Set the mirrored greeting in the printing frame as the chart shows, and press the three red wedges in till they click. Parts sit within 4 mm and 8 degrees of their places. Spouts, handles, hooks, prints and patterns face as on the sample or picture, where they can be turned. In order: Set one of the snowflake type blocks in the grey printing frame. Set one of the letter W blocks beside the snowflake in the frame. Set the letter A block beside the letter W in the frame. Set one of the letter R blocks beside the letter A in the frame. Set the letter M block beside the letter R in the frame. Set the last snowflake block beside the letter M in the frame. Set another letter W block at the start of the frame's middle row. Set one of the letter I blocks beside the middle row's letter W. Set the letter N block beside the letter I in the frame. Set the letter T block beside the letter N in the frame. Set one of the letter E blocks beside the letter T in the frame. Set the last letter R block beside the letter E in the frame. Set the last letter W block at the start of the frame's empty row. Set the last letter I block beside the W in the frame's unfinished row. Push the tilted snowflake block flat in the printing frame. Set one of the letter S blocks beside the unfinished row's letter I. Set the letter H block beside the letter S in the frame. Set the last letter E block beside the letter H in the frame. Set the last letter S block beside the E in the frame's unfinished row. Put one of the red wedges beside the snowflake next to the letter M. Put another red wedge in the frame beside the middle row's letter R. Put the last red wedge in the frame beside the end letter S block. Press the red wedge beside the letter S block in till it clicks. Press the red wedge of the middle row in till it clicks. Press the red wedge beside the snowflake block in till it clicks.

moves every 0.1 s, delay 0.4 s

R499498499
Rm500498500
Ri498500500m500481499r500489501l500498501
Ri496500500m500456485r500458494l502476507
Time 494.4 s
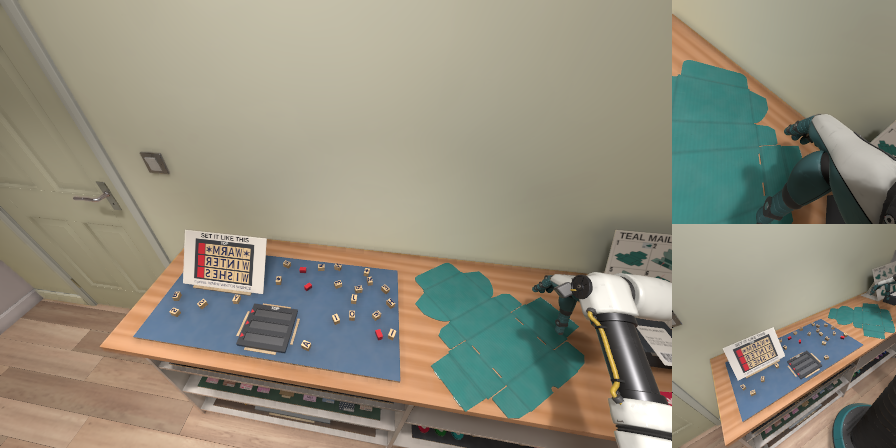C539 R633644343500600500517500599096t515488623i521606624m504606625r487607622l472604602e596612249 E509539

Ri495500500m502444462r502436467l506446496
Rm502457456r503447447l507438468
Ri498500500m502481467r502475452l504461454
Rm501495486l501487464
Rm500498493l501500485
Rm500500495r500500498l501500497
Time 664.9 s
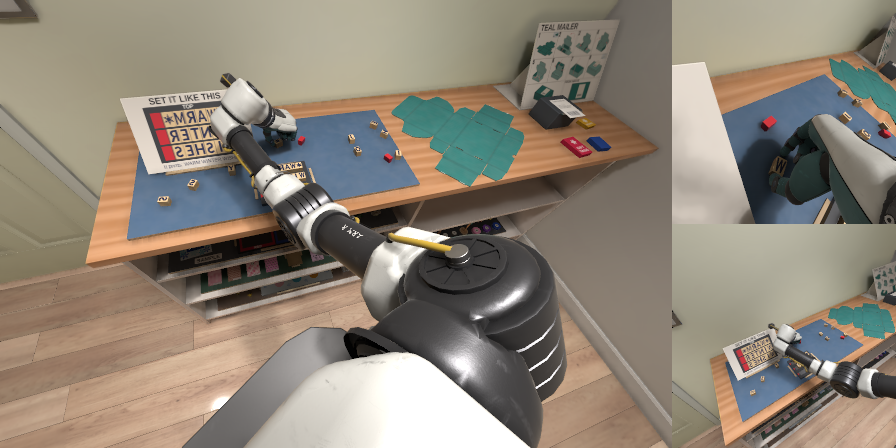C556 R467631414486598515574500568014t515527624i515568625m507543574r490540566l478539559e494595319 E453552

R500488499t500507498i501492498m500500498r500500498l501500499
R501482498t501514496i502486496m500500497r500500497l501500497
R504478492501495500500t502516495i503484495m500500497
R508478485500490500500t502517495i503484495m500500497r500500497
R513485476500483499500m500500497r500500497l501501498
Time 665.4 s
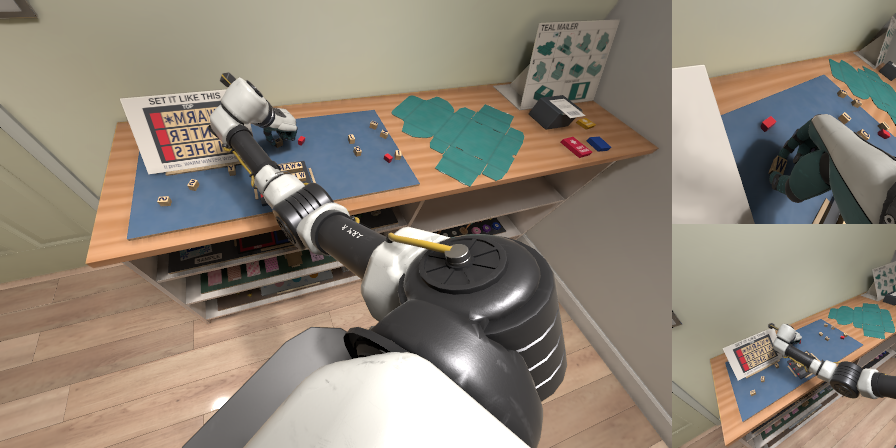C556 R467629414486598515574500568010t515529624i515565626m507543574r490540566l478539559e494595319 E453552

R517491470500479500500m500500497l501501498
R520498463500474500500m500500497r500500497l500501498
R521498460500471500500
R523498455500467500500m500500497r500501497l500500498
R524497453500465500500
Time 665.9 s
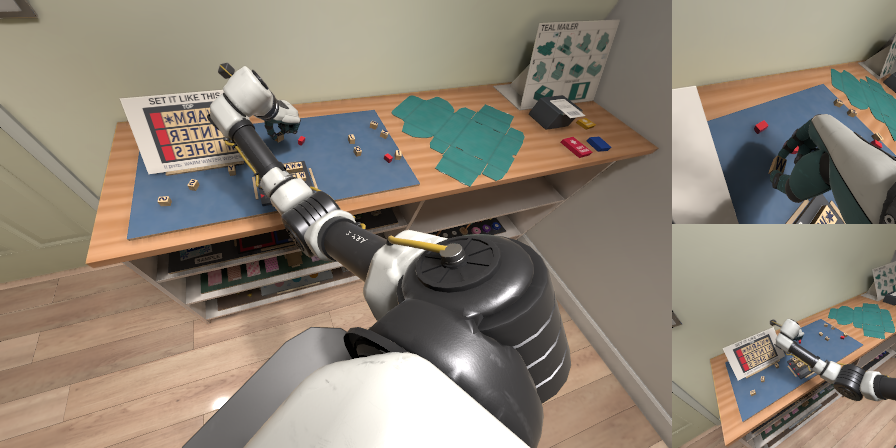C556 R470621407484598513562500579008t515531624i516563625m507544569r490540561l479540555e503605315 E453552

R525499452500465500500m500500497r500501498l500501498
R523501455500467500500
R518503462499472500500m500501498r499501499
R513503470499478500500
R508502480499485500500
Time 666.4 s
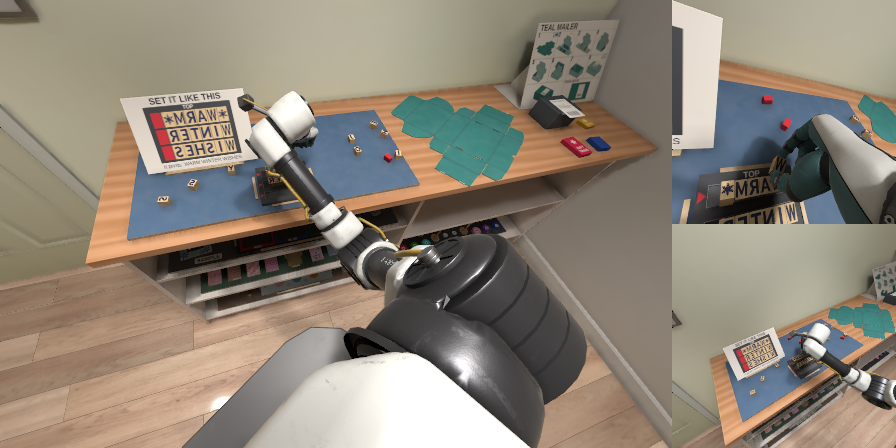C556 R481621386480598504513499599008t515531624i516563625m507544566r490541558l479540553e538616307 E453552

R504501487499491500500t502516495m500501499r500501499l500501499
R501500493499496501500
hold
hold
hold
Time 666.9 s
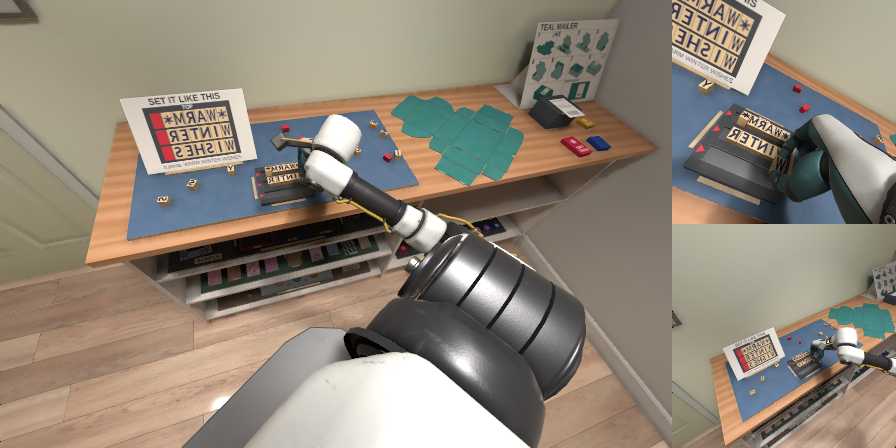C556 R488623371481598496474499597008t515531624i516563625m507545563r490542557l478541552e571602309 E453552

hold
hold
hold
R498499500
hold
hold
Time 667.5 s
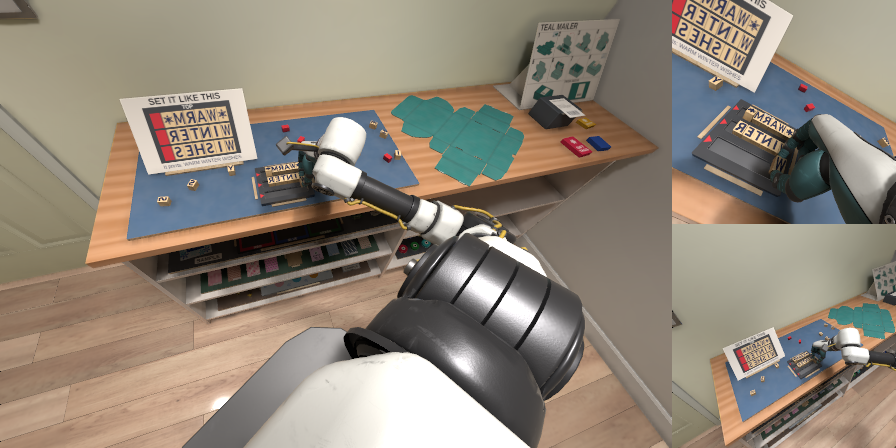C556 R489624370480598494472500596009t515531624i516563625m507545563r490543556l478542551e573599310 E453552

hold
R500504498
R500510498
R499511498t503516495
R499507499
R500504499
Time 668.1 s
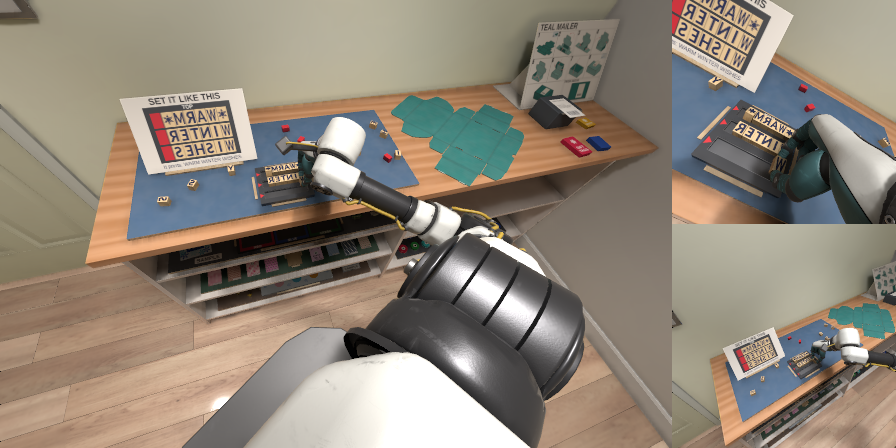C556 R488624370480598495472500596009t515531624i516563625m507545563r490543556l478542551e572601309 E453552

R500504499
R501503499
R502502500
hold
hold
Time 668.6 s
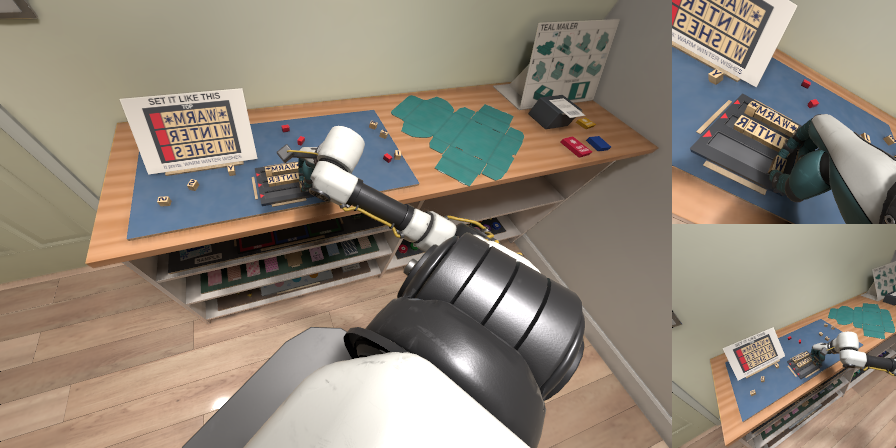C556 R489629370480598495472500596009t516531624i516563625m507545563r490543556l478542551e571604307 E453552

R500499499
hold
hold
Rt501508498i501492498
R500498498t500499500i500499500
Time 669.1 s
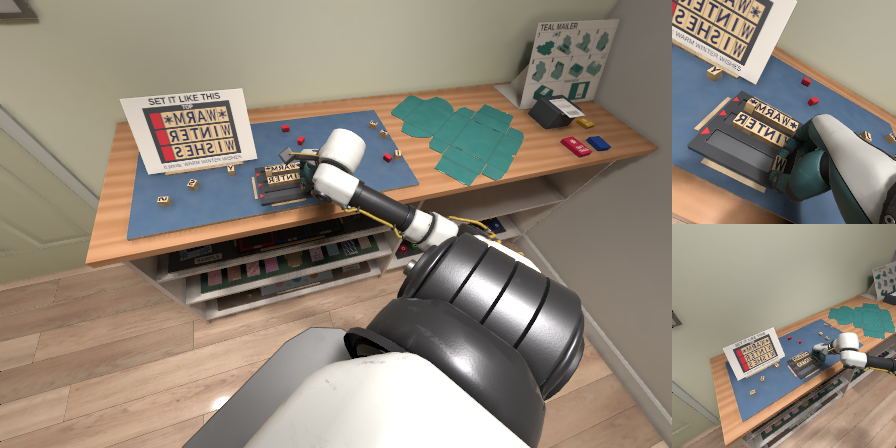C556 R489630370480598495472500596009t516531624i516563625m507545563r490543556l478542551e572604306 E453552

R500497498t500498500i500502500
R500497498t500496500i500504500
R499497498i500504500
hold
Rt500498500m500499504r500500503l501498502
Rt499498500m500498507r500499504l500499502
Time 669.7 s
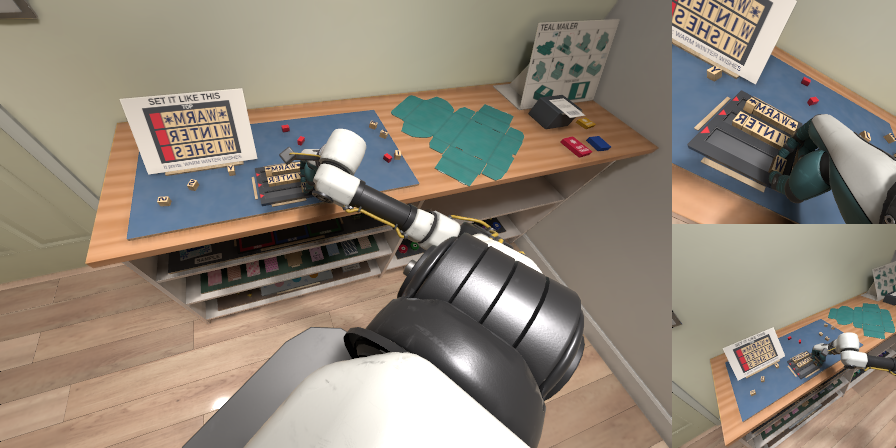C556 R489629370480598494472500596012t516529624i516565626m507545563r490543556l478542551e573603307 E453552

Ri499501500m499499508r500498507l500499504
R500495499m499500506l500499503
R500489499m500500502r500499504
R507483504501501495500m500500502r500500502l500500502
R519479511503503488500m500500502r500500502l500500502
